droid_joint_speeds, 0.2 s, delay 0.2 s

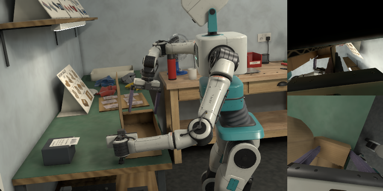R joints 91 24 -96 111 -104 80 -19, 435 -36 82, 22 6 -97, -93 -29 -23, 125. L joints 23 38 -21 68 -55 77 -95, 506 179 47, 17 -97 -16, 98 18 0, 2. Torso joints 376. Base. Camera 220 1477 568, 13 -96 -26, -99 -11 -8

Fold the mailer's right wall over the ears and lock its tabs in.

[-0.07, -0.06, -0.01, -0.38, 0.35, 0.11, -0.94, 0.02, 0.00, 0.00, 0.00, 0.00, 0.00, 0.00, 0.00, 1.00, 0.000, 0.000, 0.000, 0.00]
